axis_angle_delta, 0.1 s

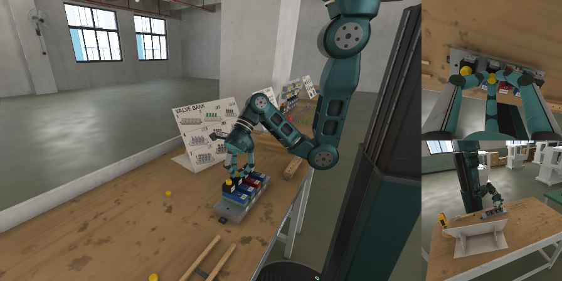R 327 78 109, 3 -2 -100, -50 -87 0, 15, tips 0 -15 152, 14 8 152, -14 8 151. Base. Camera 194 716 493, 31 -87 -38, -94 -34 1

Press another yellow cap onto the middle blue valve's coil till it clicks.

position: 0.0 0.0 0.0; gripper: 0.0; thumb: 0.0 1.0 -0.5; index: -1.4 -0.7 -0.8; middle: 1.4 -0.7 -0.8
base: 0.0 0.0 0.0
